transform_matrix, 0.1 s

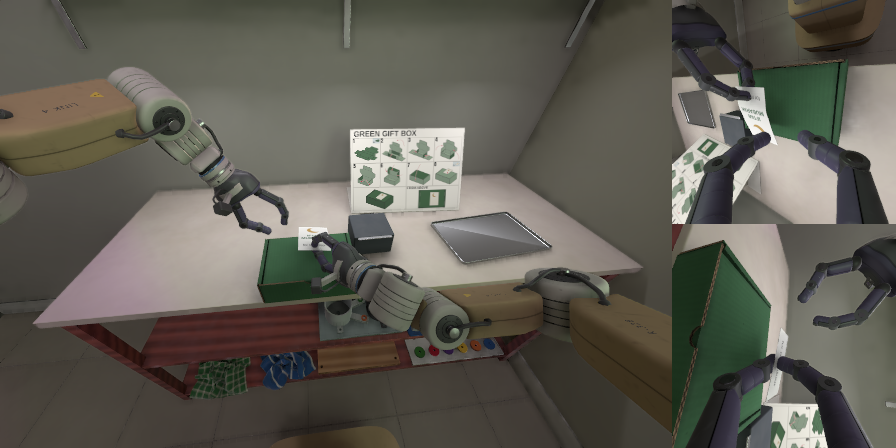R 480 1 952, 82 51 -26, 28 3 96, 0, tips 0 -12 147, 0 -1 143. L 523 93 984, 1 -50 -87, -1 87 -50, 30, tips 0 24 146, 0 -23 147. Base. Head -6 40. Camera 111 -8 1323, 76 -8 -64, -11 -99 0
right matrix: -0.498 0.283 0.820 0.480 0.859 0.030 0.511 0.001 0.120 0.959 -0.258 0.952; gripper: 0.000; thumb: 0.000 -0.012 0.147; index: 0.000 -0.001 0.143
left matrix: -1.000 -0.015 0.011 0.523 -0.018 0.867 -0.499 0.093 -0.002 -0.499 -0.867 0.984; gripper: 0.030; thumb: 0.000 0.024 0.146; index: 0.000 -0.023 0.147
base: 0.000 0.000 0.000
head: -0.106 0.697

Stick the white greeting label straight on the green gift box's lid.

right matrix: -0.502 0.368 0.783 0.481 0.858 0.097 0.505 0.002 0.109 0.925 -0.364 0.945; thumb: 0.000 0.001 0.141; index: 0.000 -0.011 0.138
left matrix: -1.000 -0.015 0.013 0.544 -0.019 0.867 -0.497 0.060 -0.004 -0.498 -0.867 0.964
